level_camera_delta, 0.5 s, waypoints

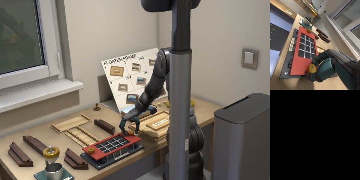R -44 686 1248, 0 100 0, -100 0 -6, 34, tips 12 16 105, 17 62 105, 3 62 105. Base. Camera 749, -1 36 93, 100 4 0

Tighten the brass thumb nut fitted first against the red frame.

R500502500500500500487t500505500i500493500m500492500 B500501500
